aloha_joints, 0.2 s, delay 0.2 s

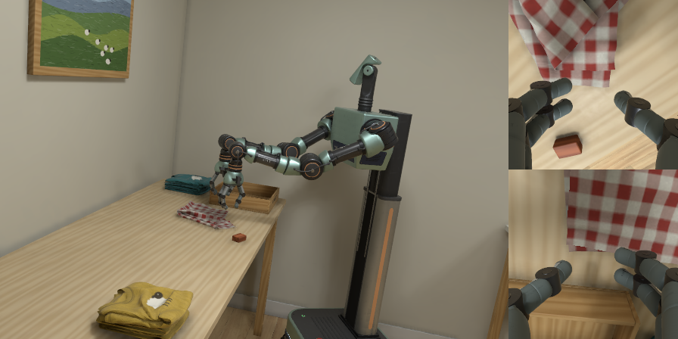R joints 53 -13 48 -8 -101 24, 652 -108 95, 0 0 -100, 97 -26 0, 41, tips 0 -30 145, 12 29 146, -12 28 147. L joints 53 -14 48 -8 -101 29, 652 106 97, 0 0 -100, -94 -33 0, 41, tips 0 29 146, 12 -28 147, -12 -28 147. Torso joints 713. Base. Camera 1087 2003 646, -26 -95 -19, -96 24 12
[0.926, -0.239, 0.836, -0.146, -1.769, 0.503, 0.32, 0.000, 0.029, 0.146, 0.012, -0.028, 0.147, -0.012, -0.028, 0.147, 0.924, -0.235, 0.836, -0.143, -1.765, 0.421, 0.33, 0.000, -0.030, 0.145, 0.012, 0.029, 0.146, -0.012, 0.028, 0.147, 0.713, 0.000, 0.000, 0.000]

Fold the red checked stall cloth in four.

[0.901, -0.236, 0.876, -0.159, -1.777, 0.748, 0.32, 0.000, 0.029, 0.146, 0.012, -0.028, 0.147, -0.012, -0.028, 0.147, 0.910, -0.228, 0.856, -0.141, -1.773, 0.422, 0.33, 0.000, -0.030, 0.145, 0.012, 0.029, 0.146, -0.012, 0.029, 0.147, 0.713, 0.000, 0.000, 0.000]
